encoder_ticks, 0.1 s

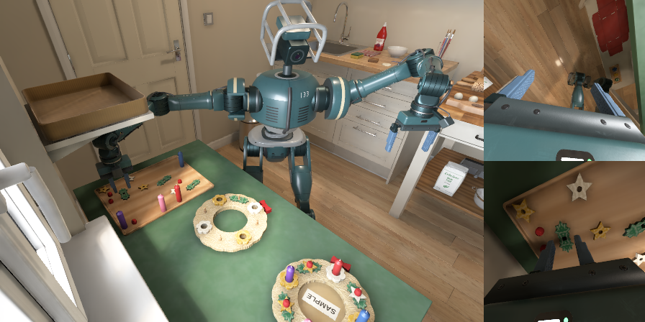R joints 92 86 -94 68 -90 89 -51, 370 -648 44, -1 -1 -100, -55 83 0, 38. L joints -22 126 34 101 124 -91 28, 408 349 236, 0 0 -100, 0 -100 0, 110. Torso joints 264. Base. Camera 1138 -190 705, -82 0 -58, 0 100 -1
3094,3026,983,2826,1025,3061,1466,38,1803,3477,2432,3193,3454,1015,2366,110,264,0,0,2048

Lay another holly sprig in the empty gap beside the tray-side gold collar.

3087,3024,980,2827,1029,3051,1468,38,1803,3478,2432,3192,3455,1015,2366,110,264,0,0,2048
